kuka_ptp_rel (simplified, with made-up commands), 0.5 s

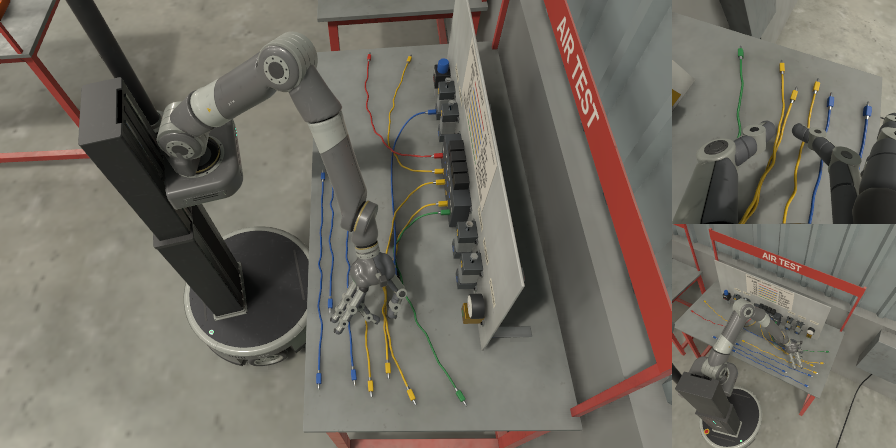R joints 14 48 -30 112 91 -13 57, 454 -497 114, 4 -65 -76, -100 -8 2, 22, tips 0 -24 176, 30 125 157, 0 21 178, -30 125 157. Torso joints 871. Base. Camera 342 -923 1368, 3 50 -87, 97 -21 -8

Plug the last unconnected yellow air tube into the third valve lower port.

PTP_REL {A1 16.82, A2 5.86, A3 10.35, A4 -12.87, A5 24.85, A6 -11.50, A7 -14.41}
GRIP(21.6)
SET_torso({t1 0.8})
